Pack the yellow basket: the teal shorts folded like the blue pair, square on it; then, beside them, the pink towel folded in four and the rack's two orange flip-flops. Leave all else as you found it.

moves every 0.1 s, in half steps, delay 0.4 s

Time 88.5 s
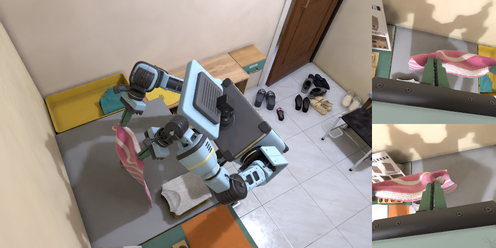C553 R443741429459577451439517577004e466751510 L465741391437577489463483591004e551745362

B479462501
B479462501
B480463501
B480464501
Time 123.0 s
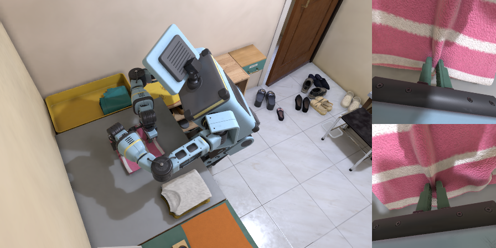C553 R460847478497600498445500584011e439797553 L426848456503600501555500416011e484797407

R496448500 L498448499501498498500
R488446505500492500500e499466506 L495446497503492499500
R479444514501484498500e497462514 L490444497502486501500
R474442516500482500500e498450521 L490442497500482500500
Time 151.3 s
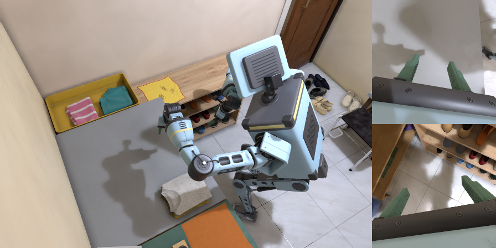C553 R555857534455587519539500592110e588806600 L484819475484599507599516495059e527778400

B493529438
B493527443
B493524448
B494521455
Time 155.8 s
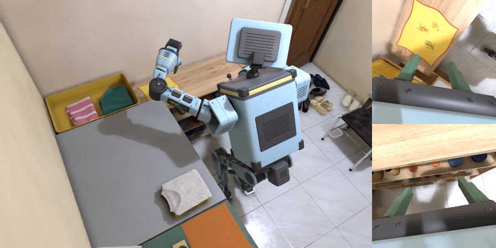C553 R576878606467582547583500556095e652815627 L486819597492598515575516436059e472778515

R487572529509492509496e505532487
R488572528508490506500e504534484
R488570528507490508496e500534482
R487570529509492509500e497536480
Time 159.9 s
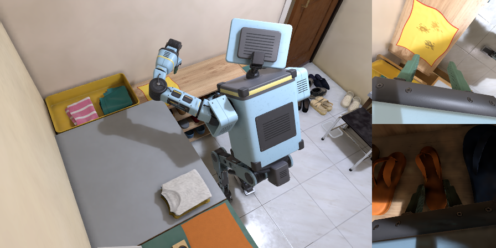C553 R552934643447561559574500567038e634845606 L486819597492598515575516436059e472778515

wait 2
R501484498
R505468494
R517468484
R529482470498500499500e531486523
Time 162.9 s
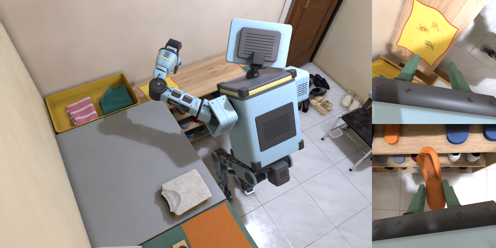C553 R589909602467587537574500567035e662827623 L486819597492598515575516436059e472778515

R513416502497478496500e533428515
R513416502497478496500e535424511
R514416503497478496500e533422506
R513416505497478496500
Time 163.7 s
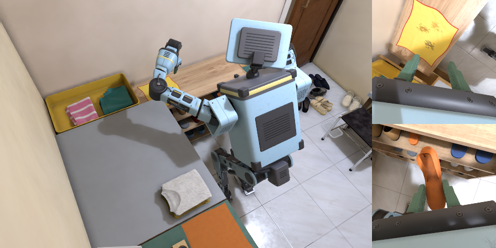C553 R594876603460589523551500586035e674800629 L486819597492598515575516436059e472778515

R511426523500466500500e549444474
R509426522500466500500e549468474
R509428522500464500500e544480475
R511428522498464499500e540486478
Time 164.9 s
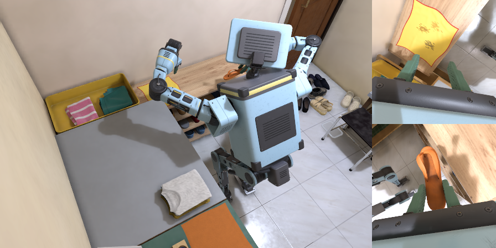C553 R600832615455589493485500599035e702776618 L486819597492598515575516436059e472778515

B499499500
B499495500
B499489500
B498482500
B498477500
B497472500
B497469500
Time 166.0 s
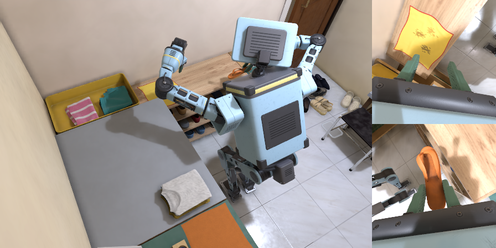C553 R608832619455589493485500599035e711776622 L494819600492598515575516436059e481778519

B497467501
B497470500
B497474500
B498478500
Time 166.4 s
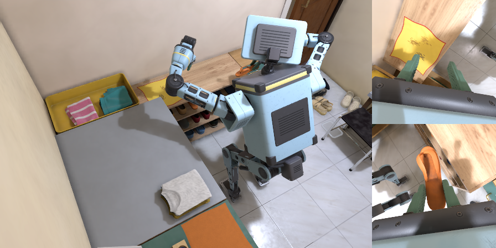C553 R622832625455589493485500599035e725776628 L507819606492598515575516436059e495778524

B498483500
B499489500
hold
hold
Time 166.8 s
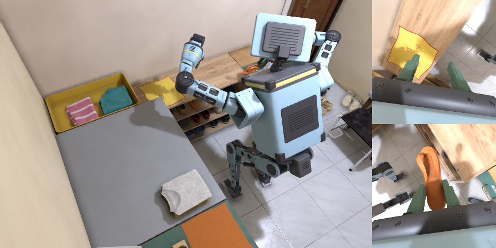C553 R636832631455589493484500599035e737776633 L522819612492598515575516436059e508778529

hold
hold
hold
hold
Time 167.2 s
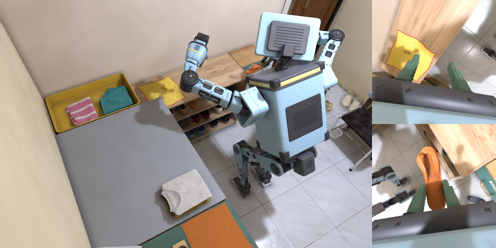C553 R641832633455589493484500599035e742776635 L527819614492598515575516436059e512778532

hold
L509518491503488495503
L518536482506476492500
L520544479507470490500
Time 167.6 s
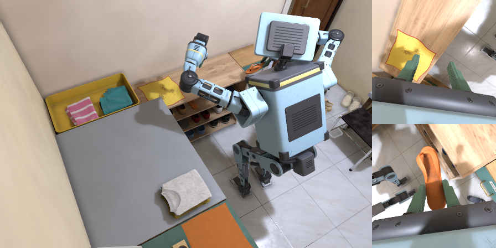C553 R641832632455589493484500599035e742776635 L526819614492598515575516436059e512778531

L520542479505470489500
L522542480505472489500
L522542480507472490503
L520542479507470490500
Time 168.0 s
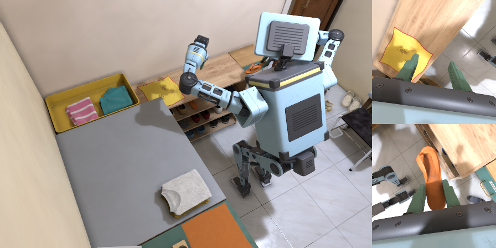C553 R641832632455589493484500599035e742776635 L528823612493598517581515443062e511781529

L520542479506472488500
L520542479506472488500e494514472
L519542480507472490500
L519542480507470490500
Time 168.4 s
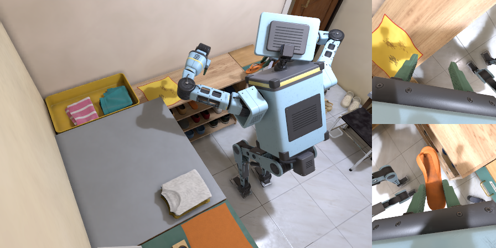C553 R641832632455589493484500599035e742776635 L533833607497598520592511463065e509786523

L519544480507470490504
L514554485509470496500
L512568490511470501505
L511574492511470501500
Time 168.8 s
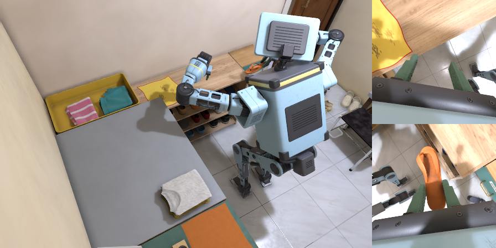C553 R641832632455589493484500599035e742776635 L537842603499597525599504485065e508789517

L508574493513468502500
L508574493512468504500e503532504
L511574492512468504504e504534509
L511574492513468502500e508540511
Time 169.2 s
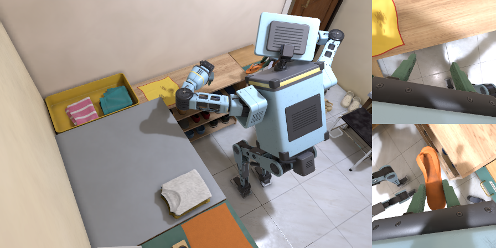C553 R641832632455589493484500599035e742776635 L540854599496595531600501508072e507795514

L508568493511470501500
L505542496506482501500
hold
hold
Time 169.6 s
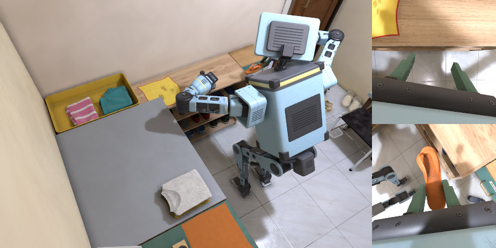C553 R641832632455589493484500599035e742776635 L542868598488592536596501529076e508803514

hold
L495538504511500505500
L494576508519498512500
L494592508520498513500
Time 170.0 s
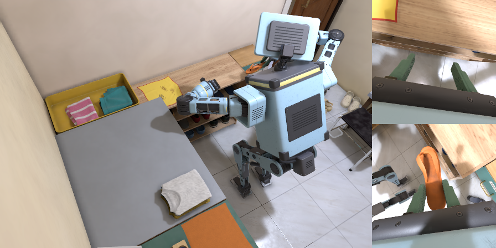C553 R641832632455589493484500599035e742776635 L544880596480590539589500545076e509809516

L493588510523498512500e520558501
L493590510523498512500e523558503
L495588509523498512500e528564503
L495588509523498512500e533568501
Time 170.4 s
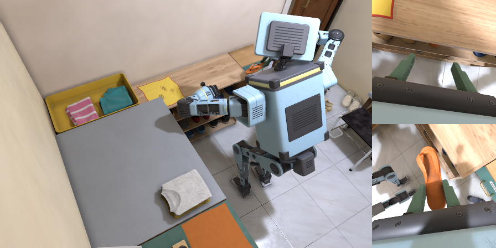C553 R641832632455589493484500599035e742776635 L543890598475585546589500546076e511814516

L495584506523500512500e535564502
L498552504514500507500
L500518500
hold
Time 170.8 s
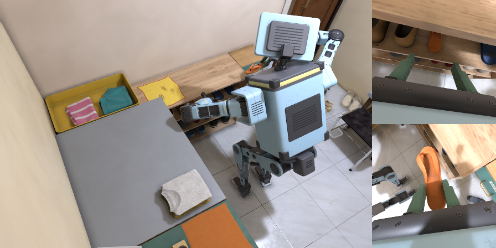C553 R641832632455589493484500599035e742776635 L541909600467574559588500548076e515827516

hold
hold
hold
L493510514502500501500
L487522529504500502500
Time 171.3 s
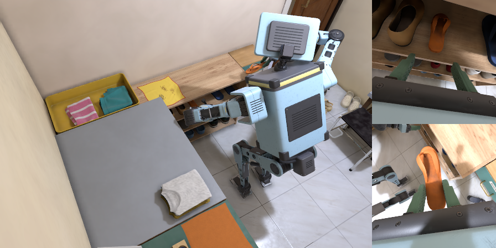C553 R641832632455589493484500599035e742776635 L541918601464567565587500548076e520836517

L487526534505500503500
L487524534505500503497
L485524533504500502500
L485524533504500502496
L486526531504500502500e519514528
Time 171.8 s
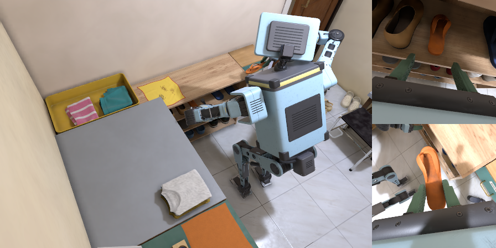C553 R641832632455589493485500599035e742776635 L539922605464566566587500548076e522838518

L486526531503500504500
L485520533
L485518530
L482516531
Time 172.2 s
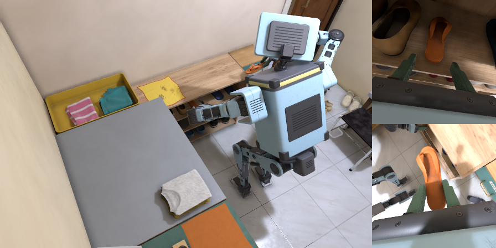C553 R641832632455589493484500599035e742776635 L536927612462563568587500549072e526842523

L485518530
L485518530
L484516528
L489508517
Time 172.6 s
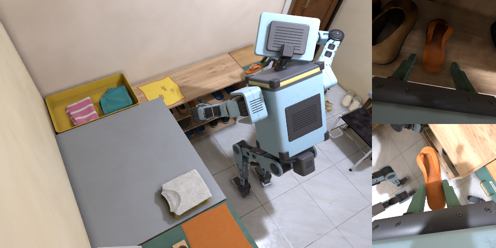C553 R641832632455589493484500599035e742776635 L533931618462562569587500549072e530845529

hold
hold
hold
L500500500500500500460
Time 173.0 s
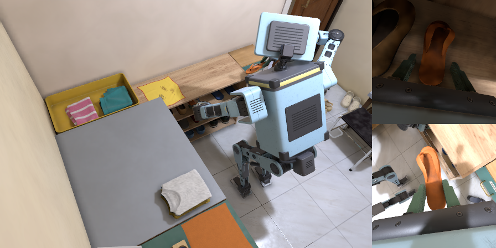C553 R641832632455589493484500599035e742776635 L529935625462562569587500549072e535847534

L500500500500500500460
L500500500500500500460
L500500500500500500460
L500500500500500500490
L500500500500500500490
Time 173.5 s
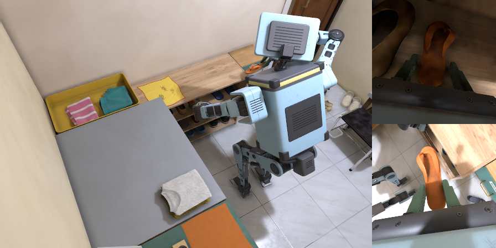C553 R641832632455589493484500599035e742776635 L529935625462562569587500549058e535847534

L500500500500500500490
L500500500500500500490
L500500500500500500490
L500500500500500500490
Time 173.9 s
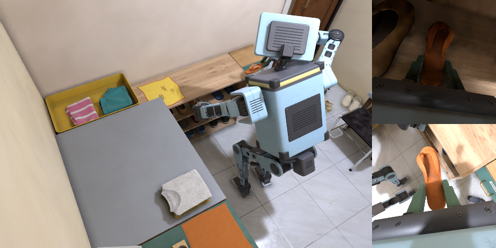C553 R641832632455589493484500599035e742776635 L529935625462562569587500549043e535847534

L500500500500500500490
L500500500500500500490
L500500500500500500490
hold
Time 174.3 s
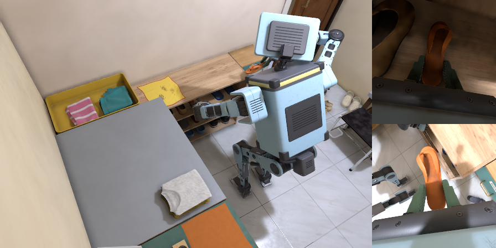C553 R641832632455589493484500599035e742776635 L529935625462562569587500548038e535847534

L500498500e496494503
L501484498e487486500
L504468493e476480490
L518468478e473482477
L533478461498500499500e475488469
L540482453e481492468
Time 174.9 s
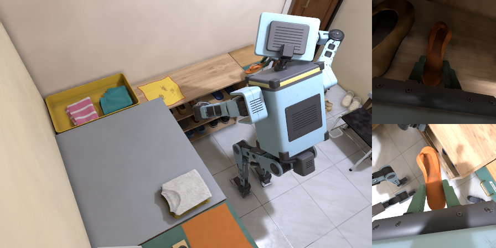C553 R641832632455589493484500599035e742776635 L529935625462562569587500548035e535847535

L541484451498500499500e482494469
L541484451496500498500e484496469
L541484451496500498500e485494472
L543474455492500494500
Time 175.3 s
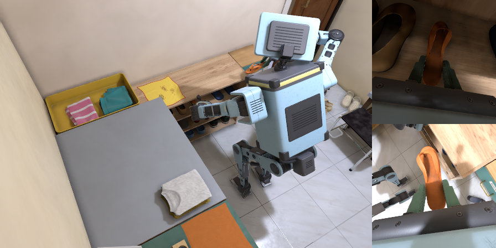C553 R641832632455589493484500599035e742776635 L533929620462562568587500548035e530843531

L548466455485500490500
L548462455480500490500
L548464455479500489500e482474495
L550464456480500487500e484474501
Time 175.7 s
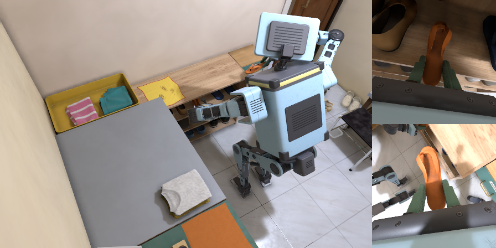C553 R641832632455589493484500599035e742776635 L542925609463564567587500548035e526842524

L550462456480500487500
L550462456479500489500
L544460457480500490500
L527450473486500493500e487476503
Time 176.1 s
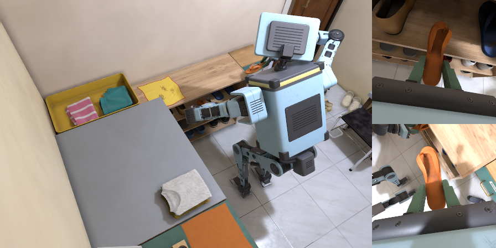C553 R641832632455589493484500599035e742776635 L552918599468575557588500548035e522837521

L507436490493500496500e482466504
L498430499495498497500e481464502
L496428498e482466500
L496430498496500498500e483466498
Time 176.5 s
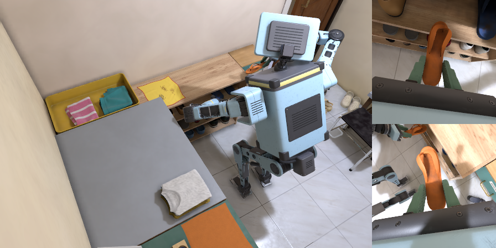C553 R641832632455589493484500599035e742776635 L563909589475586545588500548035e519833520

L496430498496500498500e485466499
L496430498496500498500e486464502
L496430498496500498500e486462502
L496430498495500497500
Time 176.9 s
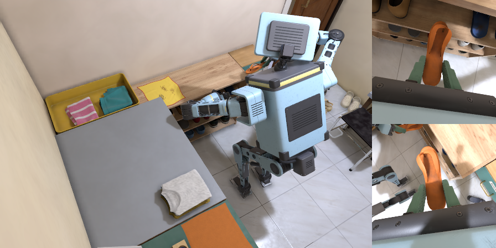C553 R641832632455589493484500599035e742776635 L563894587477588541587500549035e516826521

L494430499
L481434502498500499500
L468438506
L463440506
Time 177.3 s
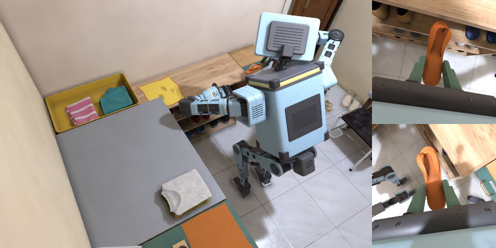C553 R641832632455589493484500599035e742776635 L562879587479590539588500548035e512818520

L463442506
L462440508e489460477
L461440510e492460480
L462440508e493464478
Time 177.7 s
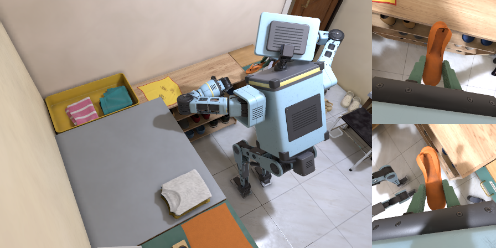C553 R641832632455589493484500599035e742776635 L559866587479591537588500548035e510810518

L462442508
L462442508
L462442505
L454446493
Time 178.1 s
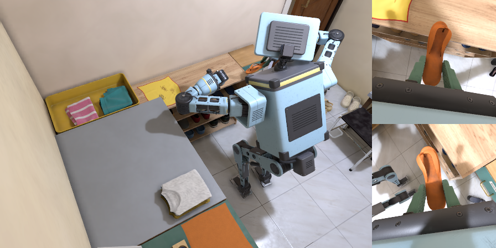C553 R641832632455589493484500599035e742776635 L550851589479590537588500548035e508802513

L446452477500500500500
L446454470
L446454470500502500500
L445454472
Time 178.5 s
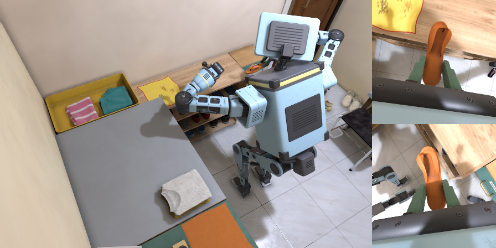C553 R641832632455589493484500599035e742776635 L542839590479591537588500548035e507796509

L445456472500502500500
L445454472
L445454472500502500500
L447454473
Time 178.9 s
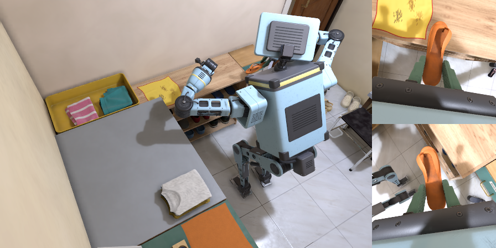C553 R641832632455589493484500599035e742776635 L530828585480591537588500547035e507792497

L450458475
L468474484
L489492495
hold
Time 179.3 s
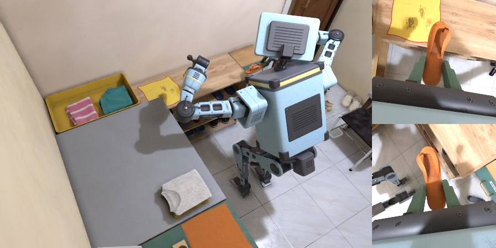C553 R641832632455589493484500599035e742776635 L518818579481591538589500546035e508790487

hold
B501501500
B503504501
B506508502
